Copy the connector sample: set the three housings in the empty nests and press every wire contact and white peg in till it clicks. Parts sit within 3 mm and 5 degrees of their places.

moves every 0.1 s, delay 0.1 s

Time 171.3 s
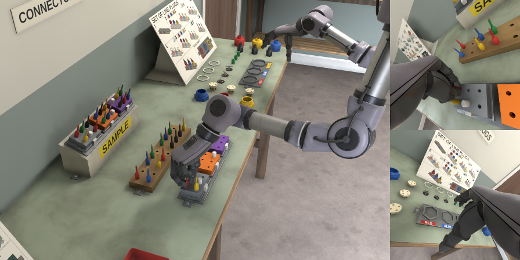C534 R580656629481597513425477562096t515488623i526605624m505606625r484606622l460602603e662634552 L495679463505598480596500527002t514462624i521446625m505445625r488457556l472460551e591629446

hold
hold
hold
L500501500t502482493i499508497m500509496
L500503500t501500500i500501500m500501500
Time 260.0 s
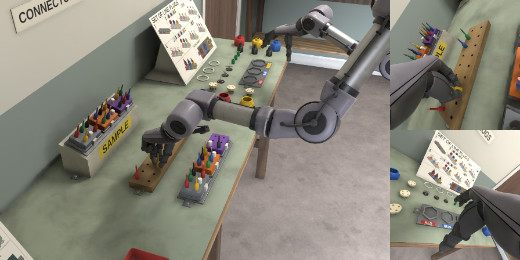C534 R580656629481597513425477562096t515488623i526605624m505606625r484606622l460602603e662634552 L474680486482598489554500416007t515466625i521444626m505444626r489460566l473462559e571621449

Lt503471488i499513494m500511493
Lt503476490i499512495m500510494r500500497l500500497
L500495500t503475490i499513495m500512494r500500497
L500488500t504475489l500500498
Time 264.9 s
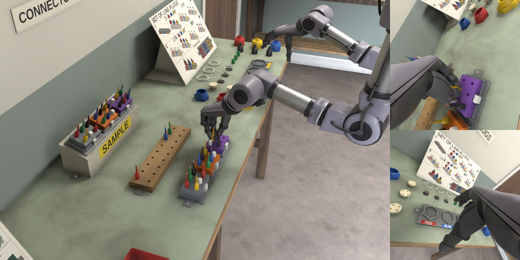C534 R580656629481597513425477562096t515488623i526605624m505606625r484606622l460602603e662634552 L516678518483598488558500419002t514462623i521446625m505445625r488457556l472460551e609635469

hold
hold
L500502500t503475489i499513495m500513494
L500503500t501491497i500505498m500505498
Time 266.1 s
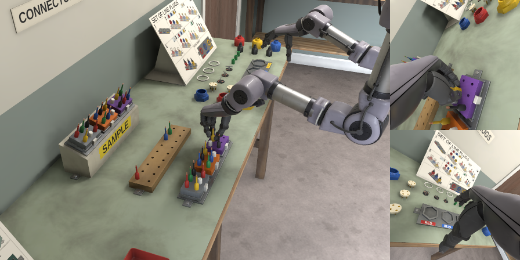C534 R580656629481597513425477562096t515488623i526605624m505606625r484606622l460602603e662634552 L515678518483598488558500419013t514468624i522440625m505439625r488458557l472461552e609635469

L500495500t500501500r500501506l500501505
L500486500r500500504l500500504
L499476500r500500503
L499469500
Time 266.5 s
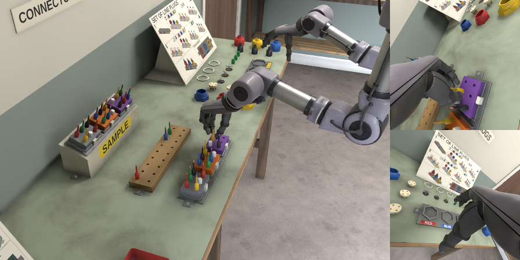C534 R580656629481597513425477562096t515488623i526605624m505606625r484606622l460602603e662634552 L515675518483598488558500419017t515469624i522438625m505438625r489460564l473462558e609635469

L488474497
L470487491499500499500
L455500483498499499500
L447507477498498499500
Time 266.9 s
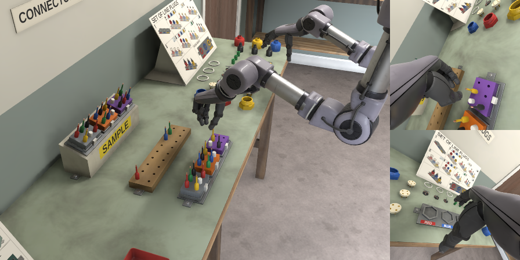C534 R580656629481597513425477562096t515488623i526605624m505606625r484606622l460602603e662634552 L508667516483598487558499419016t515469624i522438625m505438625r489460566l473462559e602634468

L448511472499496500500
L449510468499495500500
L452508464500494500500
L453506460500493501500
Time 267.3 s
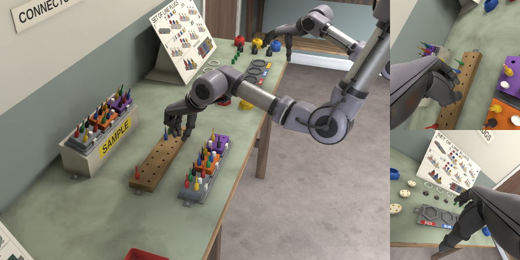C534 R580656629481597513425477562096t515488623i526605624m505606625r484606622l460602603e662634552 L487671504485598484563497422016t515469624i522438625m505438625r489460566l473462559e584629460

L457504458501492501500
L459502456501491501500
L462500456501491501500
L466500458501491502500
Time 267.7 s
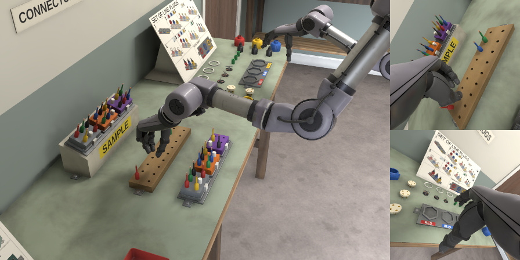C534 R580656629481597513425477562096t515488623i526605624m505606625r484606622l460602603e662634552 L469672486487598484571498430016t515469624i522438625m505438625r489460566l473462559e570622453

L475505466501492502500
L485513478
L495519491500498501500
L499520498
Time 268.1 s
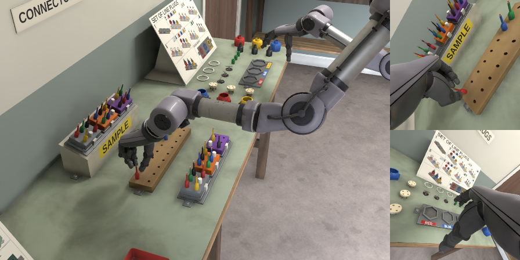C534 R580656629481597513425477562096t515488623i526605624m505606625r484606622l460602603e662634552 L460675474487598484577500436016t515469624i522438625m505438625r489460566l473462559e563617451

L500516500
L500508500
hold
hold
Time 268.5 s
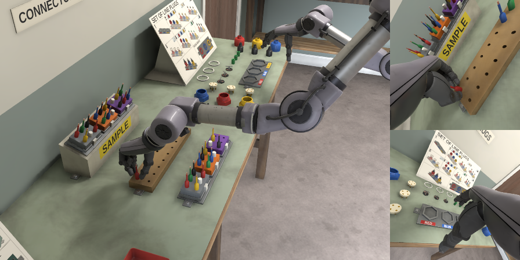C534 R580656629481597513425477562096t515488623i526605624m505606625r484606622l460602603e662634552 L460680473486598484577501437016t515469624i522438625m505438625r489460566l473462559e563617453

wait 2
Li500501500m500502500
Lt500496500i500504500m500505500
hold
Li500504500m500505500
Lt500497500i500504500m500505500
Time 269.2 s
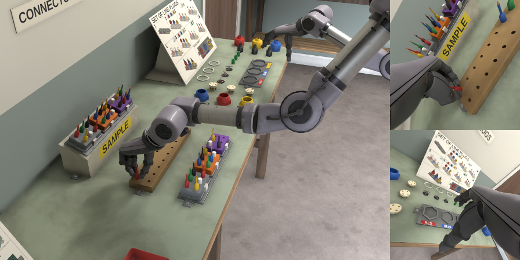C534 R580656629481597513425477562096t515488623i526605624m505606625r484606622l460602603e662634552 L460680474486598484577501437011t515467624i522440625m505442625r489460566l473462559e563617453

Lt500497500i500504500m500505500
Lt500501500i500505500m500500499
Li500505500m500499499
Lt501492498i500503499m500505498
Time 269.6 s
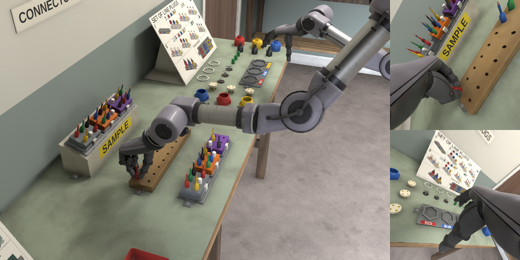C534 R580656629481597513425477562096t515488623i526605624m505606625r484606622l460602603e662634552 L460680474486598484577501437007t515466625i521444626m505445626r489460566l473462559e563617453

Lt503477492i499508496m500512495r500500498l500500498
L500499500t503476491i499508496m500512495r500500497
L500492500t503476490i499510495m500512494l500500497
L501485502t502476490i499511495m500513493r500500497
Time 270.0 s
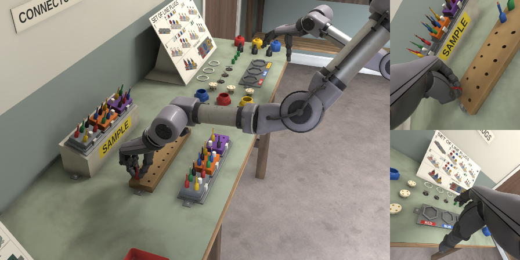C534 R580656629481597513425477562096t515488623i526605624m505606625r484606622l460602603e662634552 L460680474486598484577501437003t515464624i521446625m505445625r489460564l473462558e563617453

L506483508500503499500m500514493r500500497l500500498
L513484517500506499500l500500498
L525488530500511498500r500500497l500500498
L535493538499514498500t502474488i499513494m500516491l500499498
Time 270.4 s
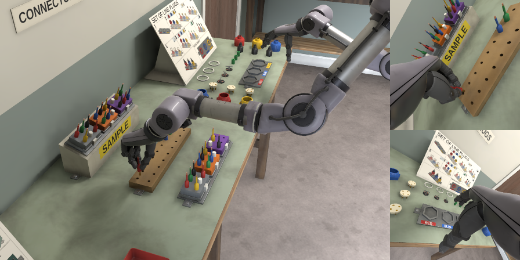C534 R580656629481597513425477562096t515488623i526605624m505606625r484606622l460602603e662634552 L463674477486598484575500434003t515463624i521446625m505445626r489460561l473462555e565618450

L542495542499516498500t503470486i499514494m500517490r500499497l500499498
L545495540500516498500t503468484i499516493m500519489l500499498
L548494538500516498500r500499498l500499498
L549493535500516499500r500499499l500499498
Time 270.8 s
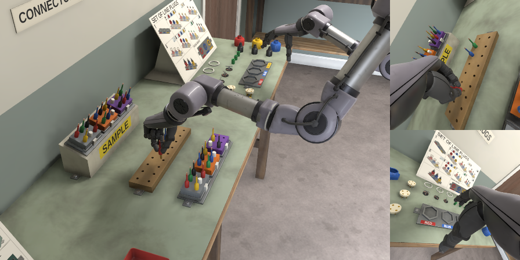C534 R580656629481597513425477562096t515488623i526605624m505606625r484606622l460602603e662634552 L478671493485598486560498420002t515463624i521446625m505445626r488459558l473461553e574624451

L551491532501516499500r500499499
L552490528501516500500
L555490525501517500500
L555491523501516500500
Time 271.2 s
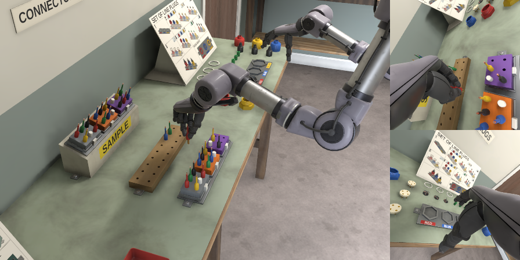C534 R580656629481597513425477562096t515488623i526605624m505606625r484606622l460602603e662634552 L499667506483598490540498409002t515463623i521446625m505445626r488458556l472460551e586629452

L551496519502514501500
L545502514502512501500
L529512507501508500500
L511517503m500520488r500499499
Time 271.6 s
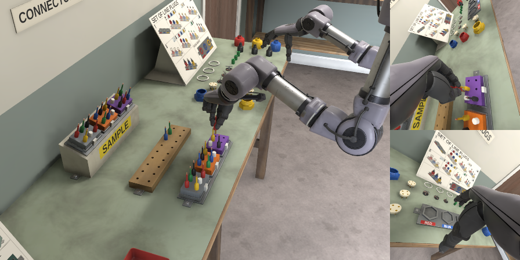C534 R580656629481597513425477562096t515488623i526605624m505606625r484606622l460602603e662634552 L519665514479598495521500402002t515463623i521446625m505445626r488458556l472460551e601633454

L500515501
L499508500
hold
L500501500
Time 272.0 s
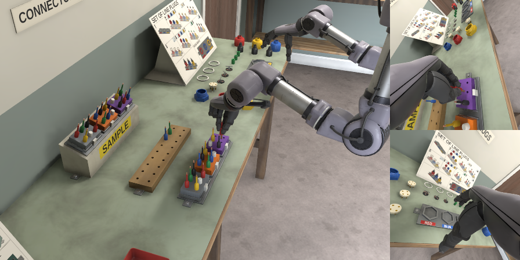C534 R580656629481597513425477562096t515488623i526605624m505606625r484606622l460602603e662634552 L522671515479598496518500402002t515463623i521446625m505445626r488457555l472460551e604634455

hold
L500500500
L500500500
L500504500
L500508500
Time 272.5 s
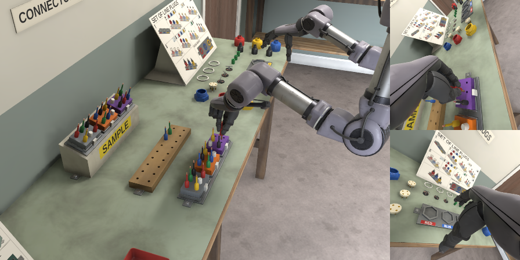C534 R580656629481597513425477562096t515488623i526605624m505606625r484606622l460602603e662634552 L522671515479598496518500402002t515463623i521446625m505445626r488457555l472460551e604634455

L500509500
L500507500
L500505500
L500505500
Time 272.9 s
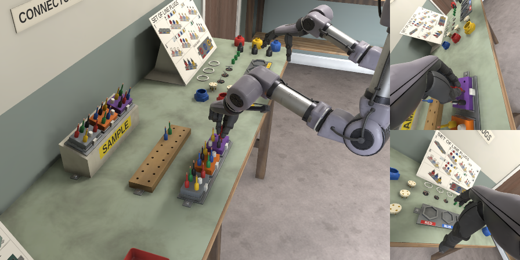C534 R580656629481597513425477562096t515488623i526605624m505606625r484606622l460602603e662634552 L522674515480598496519500402002t515463623i521446625m505445626r488457555l472460551e605634456

L500504500
Lt502469485i499515493m500521487
hold
hold
